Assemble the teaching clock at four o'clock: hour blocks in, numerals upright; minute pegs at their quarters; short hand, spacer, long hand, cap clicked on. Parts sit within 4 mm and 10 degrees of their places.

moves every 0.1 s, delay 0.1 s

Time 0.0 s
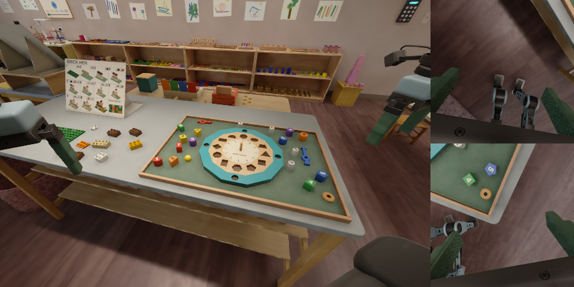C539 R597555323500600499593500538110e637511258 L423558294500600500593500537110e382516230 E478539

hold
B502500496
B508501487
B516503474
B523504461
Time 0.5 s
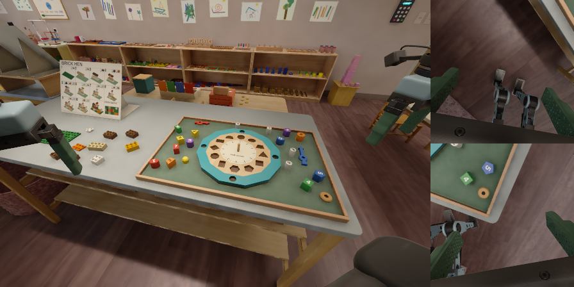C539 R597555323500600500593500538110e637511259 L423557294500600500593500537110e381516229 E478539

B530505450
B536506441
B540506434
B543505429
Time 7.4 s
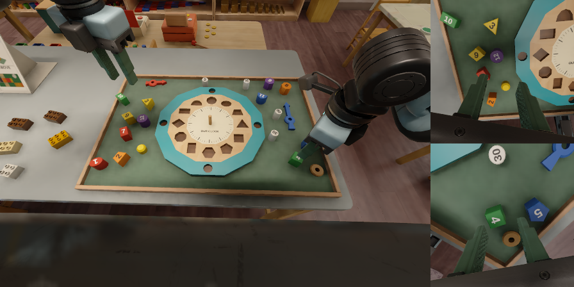C560 R555589294500600500562500578040e625549267 L448564325500600500592500460038e387516281 E501560

R497504497500495500500 L474541504500534500500e485520492
L478541504500530500500
L483538503500524500500
L487535502500517500500
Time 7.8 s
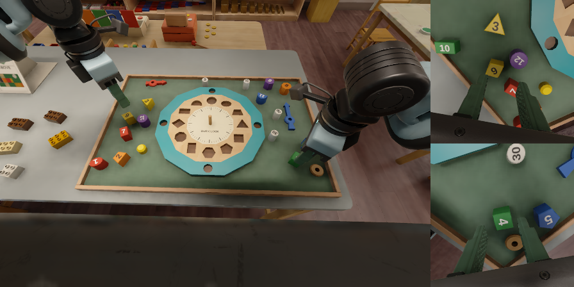C560 R554591293500600500556500583040e625551268 L438582327500600500563500422038e380526277 E501560

L492525501500510500500
L497513501
L499505501501501500500
L500501500
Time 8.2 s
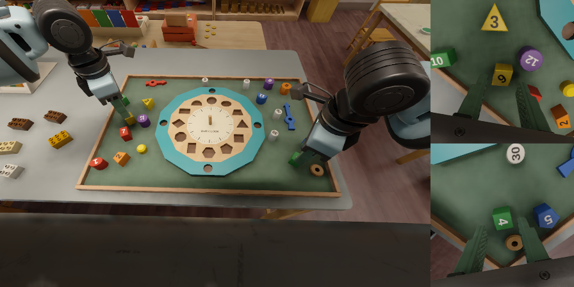C560 R554590293500600500556500583040e625551268 L435591328500600500552500415038e378531276 E501560

hold
hold
L500501500
L500504500
L499509500
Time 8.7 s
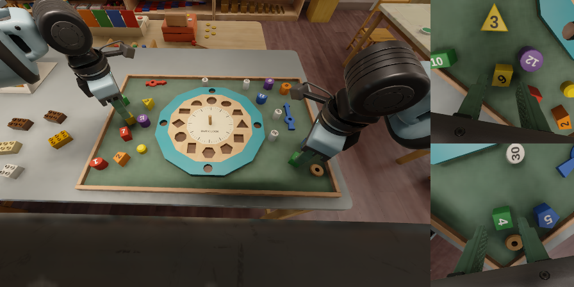C560 R554590293500600500556500583040e625551268 L435591328500600500552500415038e377531276 E501560

L499512500
L500514500
L501513500
L500509500e502500502
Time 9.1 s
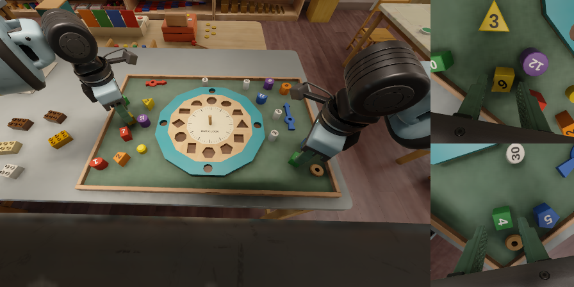C560 R554590293500600500556500583040e625551268 L435596328500600500552500415038e377534276 E501560

L500503500500500501479
L500500500
L500500500500500500500
hold
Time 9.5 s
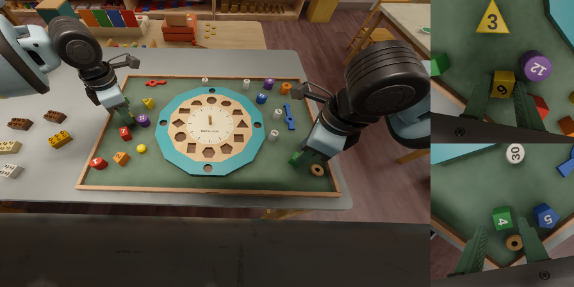C560 R554590293500600500557500583040e625551268 L435598328500600500552500415024e378533276 E501560

L500500500
L500496500
L500491500
L500482500
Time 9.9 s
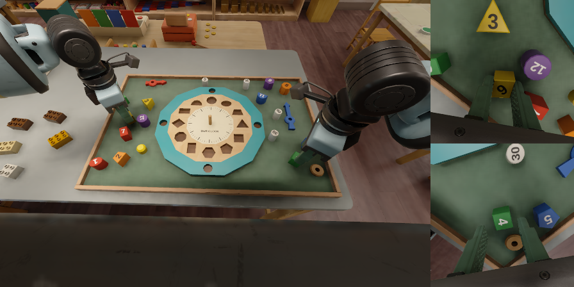C560 R554590293500600500556500583040e625551268 L435597328500600500552500415024e378533276 E501560

L501476500
L504480499
L510488498499499500500
L526495497499497500500
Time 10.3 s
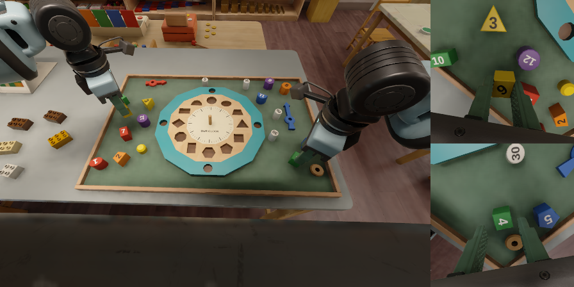C560 R554590293500600500556500583040e625551268 L436589327500600500552500415024e378530276 E501560

L541498496500496500500e522495519
L552500494500495500500e529494523
L557501493500495500500e535495525
L554506493500495500500
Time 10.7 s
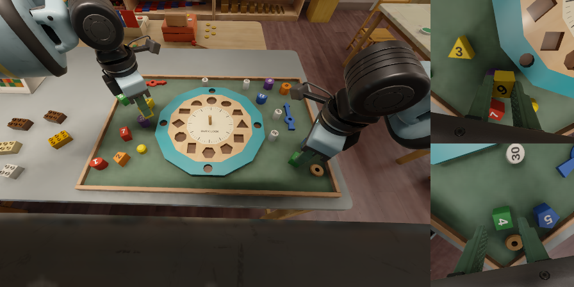C560 R554590293500600500556500583040e625551268 L455588325500600500558500419024e387528284 E501560

L547509494501496499500
L531509496500497499500
L516506498
L506503500
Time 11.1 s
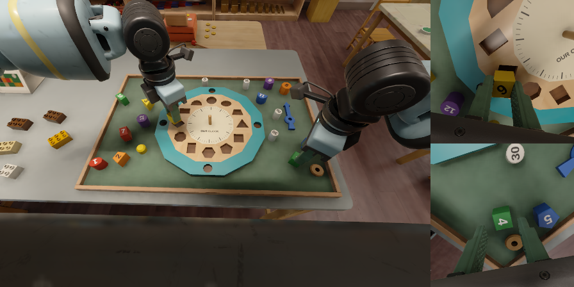C560 R554590293500600500556500583040e625551268 L472591323500600500562500422024e400529292 E501560

hold
L500500500
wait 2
R500502500 L500501499
R501504500 L500503499
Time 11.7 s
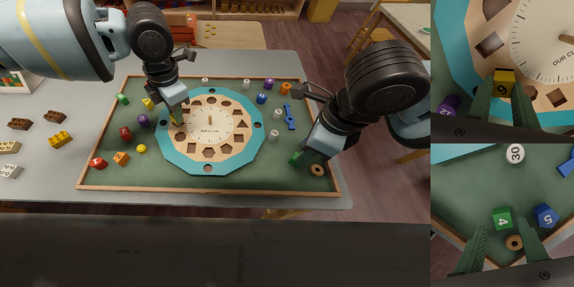C560 R554590293500600500556500583040e625551268 L473591323500600500562500422024e402530293 E501560

R501506501 L500504499
R500509501 L500505499
R500511500 L500506500
R500512499 L499507500
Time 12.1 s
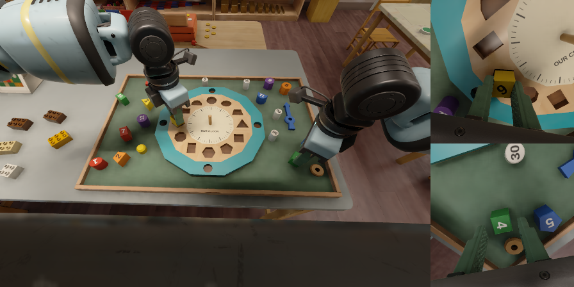C560 R554594293500600500557500582040e625552267 L473593322500600500562500422024e402530293 E501560

R500511500 L500506500
R500510500 L500505500
R500506500
R500502500500501500478 L500501500501500500510
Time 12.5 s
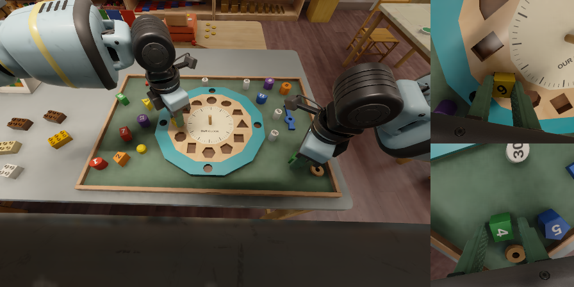C560 R554598293500600500556500583040e625554267 L473596322500600500562499422024e402532293 E501560

hold
L500500500500500500500
hold
hold
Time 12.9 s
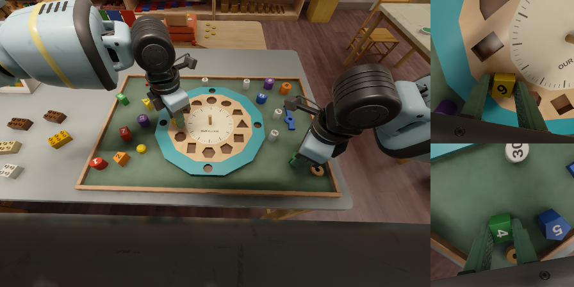C560 R554598293500600500557500582025e625555266 L473596322500600500562500422034e402532293 E501560

R500496500 L500497500
R499491500500499500500 L500493500
R497485501 L500487500e500489499
R494481503500497500500 L498485499500500500511e498488498
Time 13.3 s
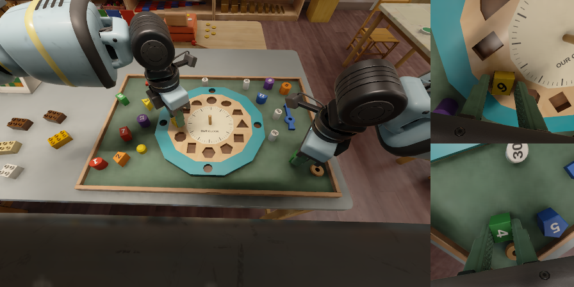C560 R554596293500600500556500583025e625554267 L473594322500600500562500422034e402531293 E501560

R485486507500493500500 L491490498500502500500
R474493511500488500500 L481496496500504500500
R462497516500483500500e467491531 L467499493500507500500
R454499520500480500500e461486534 L455500490500509500500
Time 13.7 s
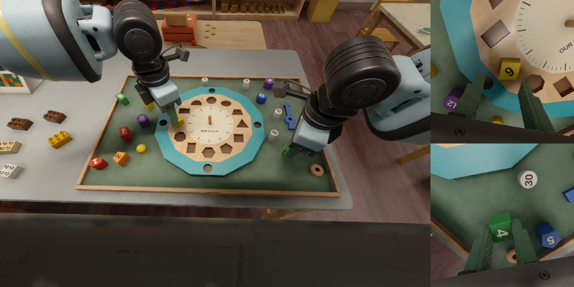C560 R545591297500600500545500590025e619552274 L467590321500600500559500419045e398528290 E501560

R451500521501479500500e456491532 L448500488500510500500
R452501520501479500500 L447501487499511500500
R459501517500482500500 L454502488499510500500
R469502513500486500500 L463504491500507501500
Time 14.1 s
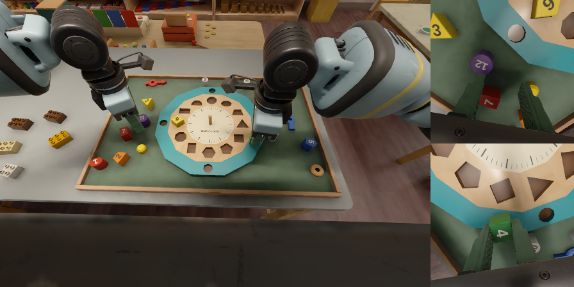C560 R524591306500600500514500599025e600549288 L445590316501600500545500411045e380530278 E501560

R481502508501491500500 L477504494500504501500
R491502504501496501500 L489503497500502500500
L496501499500501500500
hold
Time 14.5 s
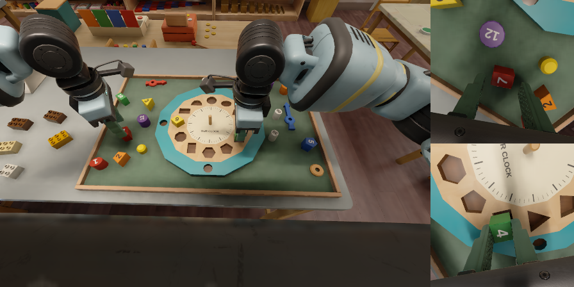C560 R517592309500600500503500600025e591549292 L436592314501600500540500408045e372531270 E501560

R500500500500500500500
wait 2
R501501501 L500502500
R501503501 L500505500
R501506501 L500508500
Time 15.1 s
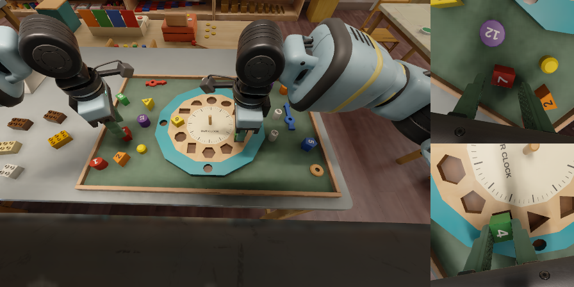C560 R517592309500600500503500600025e591549292 L436592314500600500540500408045e372532270 E501560

R500508500 L500510500
R500510500 L500512500
R500509500 L500512500e502501502
R500506500 L500507500
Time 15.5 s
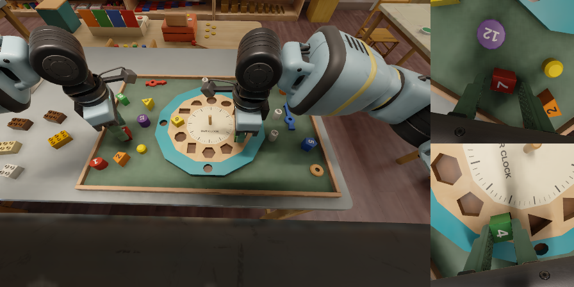C560 R517595309500600500503500600025e591551291 L436596314500600500540500408045e372533270 E501560

R500502500500500500510 L500502500500501500479
hold
hold
hold
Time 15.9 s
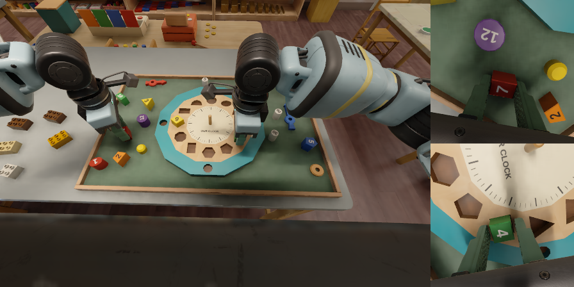C560 R517596309500600500503500600035e591552291 L436598314500600500539500408030e372533270 E501560

hold
R500497500 L501496500
R500492500 L501492500
R501487500 L501485500
R501484502500499500509 L503481499
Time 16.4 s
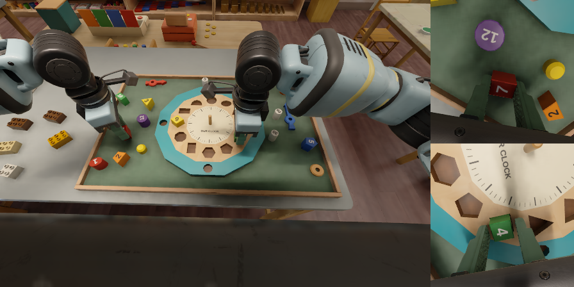C560 R517595309500600500503500600035e591551291 L436596314500600500539500408030e372532270 E501560

R504489509 L510485497500502500500
R509496517500498500500 L518493496500505500500
R517499530500496499500 L527498494500507500500
R522500541500495499500e507492498 L535500492500509500500
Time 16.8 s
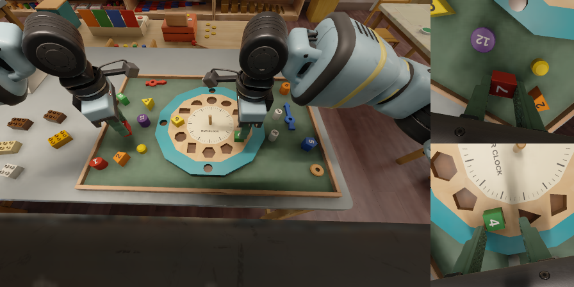C560 R519590313500600500501500600044e592549291 L440590313500600500536500407030e374530272 E501560

R526500547500494500500 L543500490500511500500
R527500550500494500500 L548500489500513500500e532496527
R528501552500494500500 L549500488500513500500e537494527
R528500552501493500500 L548500488500512500500e538497525
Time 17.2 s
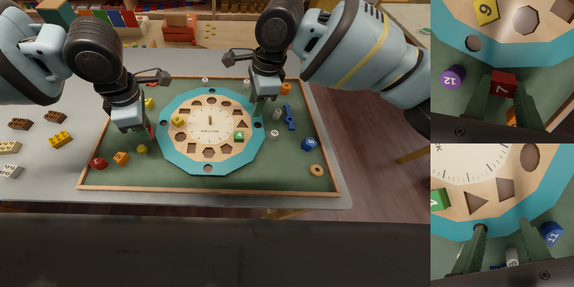C560 R530591333500600499493501600044e593546291 L458591308500600500520500402030e386530283 E501560

R527500551501493499500 L545500489500511499500e535500521
R526501550501494499500 L540500490500510499500e533498517
R522502544501495500500 L530501493500508499500
R518503535501495500500 L520502495500506500500
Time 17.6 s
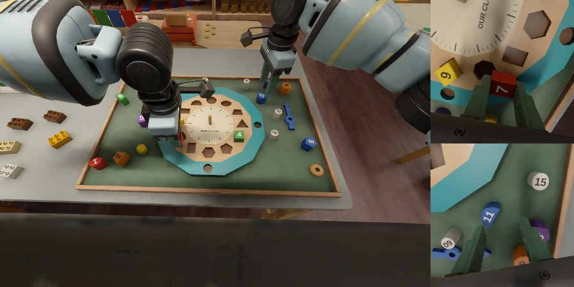C560 R542591355500600499483501599044e587543294 L478591303500600500503500400030e402528292 E501560

R511504522 L511503497
R505503511501499499500 L505502499500501500500
hold
R500501501
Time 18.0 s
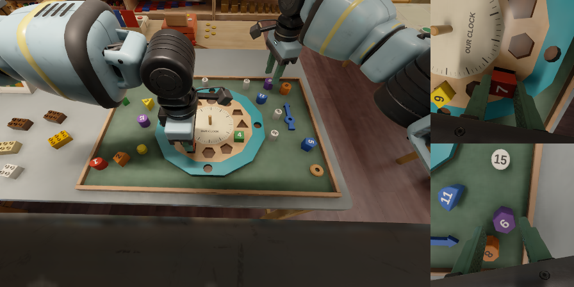C560 R548592366500600500478500598044e579542296 L484592302500600500498500400030e407529295 E501560

L500500500
hold
hold
R500502501 L500501499500501500500
R499504501 L500503499
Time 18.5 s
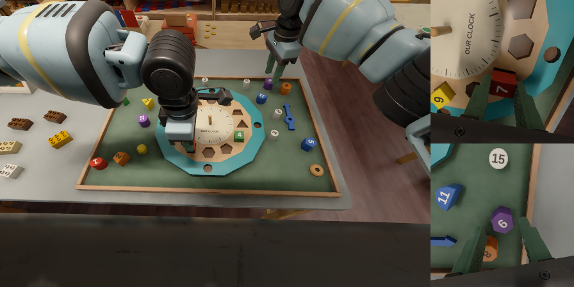C560 R548592366500600500478500598044e579542296 L484592302500600500497500400030e407529295 E501560

R499507500 L499506499
R500510500 L499508500
R500512500 L500509500
R500511500 L501509500
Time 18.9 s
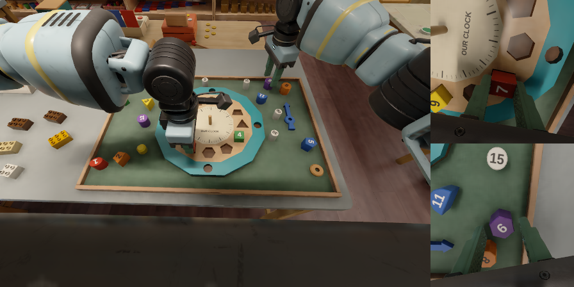C560 R548596366500600500479500598044e578543296 L484595302500600500497500400030e407530295 E501560

R500507500 L500506500
R500503500500500500479 L500502500500500500510
hold
hold
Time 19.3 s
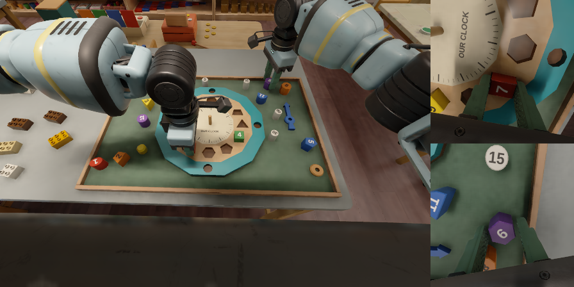C560 R547598366500600500479500598032e578545296 L484597301500600500496500400039e407532295 E501560

hold
hold
R500496500 L500497500
R499491500 L500492500
R498481498500502500500 L499486500
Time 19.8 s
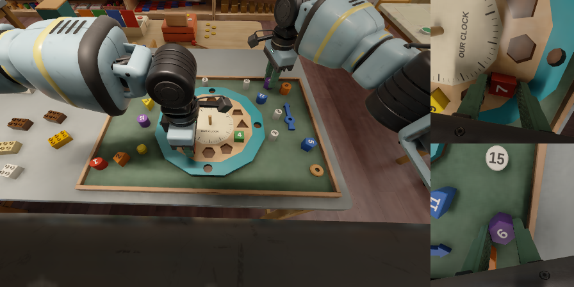C560 R547597366500600500478500598029e578545296 L484596301500600500497500400040e408531295 E501560

R495473493500506500500 L497484500500498500495
R488475483500516500500e513489498 L487489498500490500500
R480483473500527501500 L475495496500481500500
R474491467500533501500 L463499494500473500500e466496483
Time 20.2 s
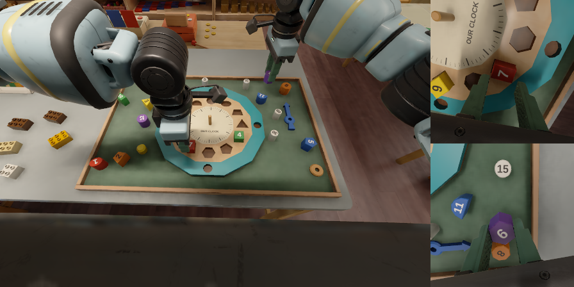C560 R543588361500600500496500600029e581541295 L480591301500600500507500400035e405529294 E501560

R472497463499536501500 L456500493500468500500e459496477
R471499462499537501500 L453500492500466500500
R471500462499537501500 L452500492500465500500
R471501461499538501500e501506499 L452501493499465500500
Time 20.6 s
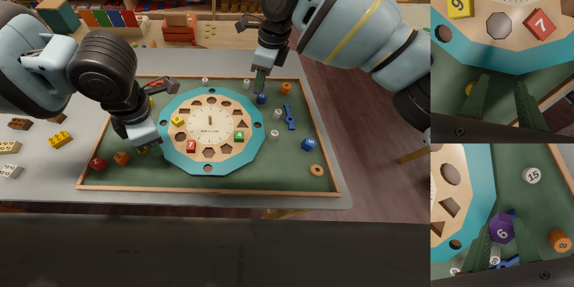C560 R531586345500600500548500588029e587543294 L461590298500600500553500415035e387528284 E501560

R471501461499539501500e498505500 L455502493499467500500
R470501460499539501500e495506501 L458503493500469501500
R470501460499539501500 L468503495500476501500
R470499461500539500500 L482503497500486500500
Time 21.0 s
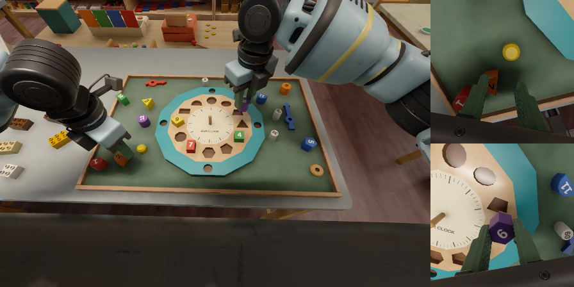C560 R519586328500600500589500546029e586546294 L442591295500600500587500450035e371530268 E501560

R470500460499540500500 L491503498500493500500
R470502460499541501500
R470503460500540501500e480506503 L499500500
R472508463500537501500e482495504
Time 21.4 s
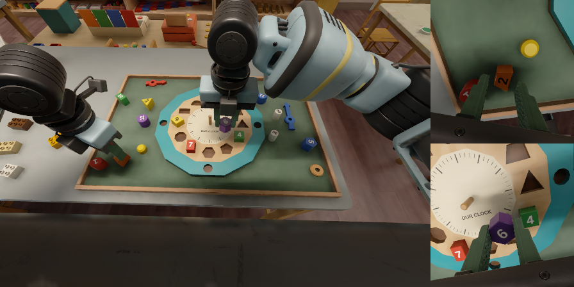C560 R505586310500600500599500488029e579549295 L438592294500600500591500459035e367531263 E501560

R475513468499532501500e486486504
R483512478499522501500e490489503
R492508489499512500500e495497501
R498504496
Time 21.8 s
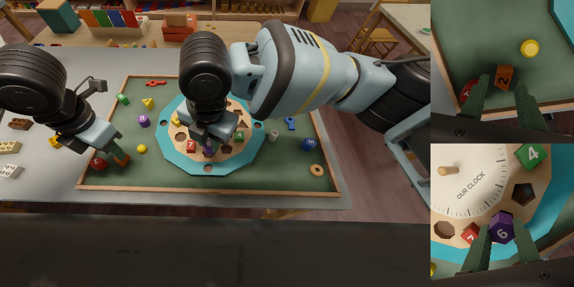C560 R496591298500600500586500450029e573546297 L438592294500600500591500459035e367531263 E501560

R499501499500501500500
R500501500
hold
hold
R501501501 L500502500
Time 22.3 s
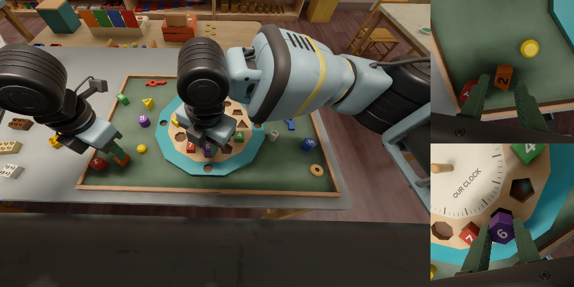C560 R496592298500600500585500448029e572546297 L438592294500600500591500459035e367531263 E501560

R501503501 L500504499
R501505501 L500507499
R500508500 L500510499
R500509500 L500512500
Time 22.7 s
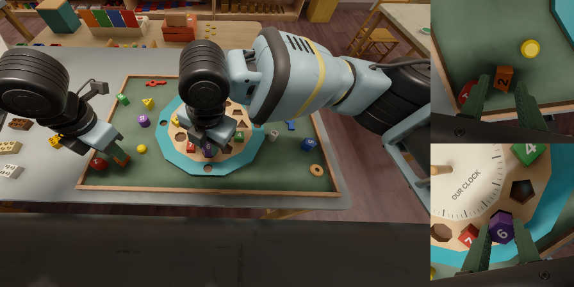C560 R496593298500600500585500448029e572547296 L438594294500600500591500459035e367532263 E501560

R500509500 L500511500
R500506500 L500507500
R500503500500501500510 L500503500500500500479
hold
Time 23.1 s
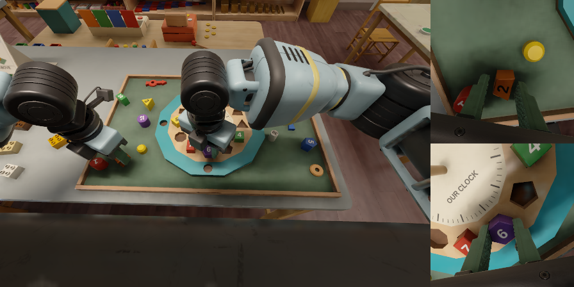C560 R496597298500600500585499448029e573549296 L438598294500600500591500459035e367534263 E501560

hold
hold
hold
R500497500 L500497500
R500492500 L501492500
